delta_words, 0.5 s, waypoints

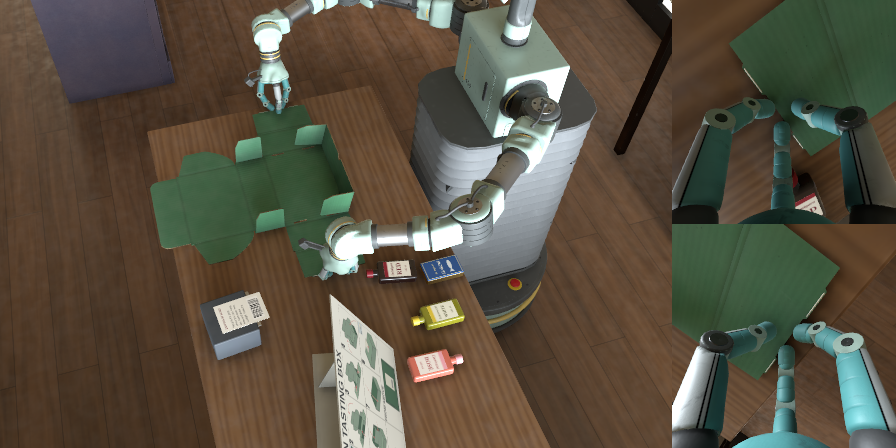R -164 1567 1638, 9 95 -31, -27 32 91, 20, tips 0 -17 146, 14 12 147, -14 12 146. L 9 1567 1058, -11 95 31, -27 -33 91, 20, tips 0 17 146, 14 -11 147, -15 -11 147. Base. Camera 1586, 1 80 61, 100 -1 0

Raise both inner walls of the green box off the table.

R right 0 tipnear 14 tipright 4 open 1t500500500i505494501m496494501 L right 0 tipaway 13 tipleft 5 close 1t500500500i503505500m498505501 B500500500
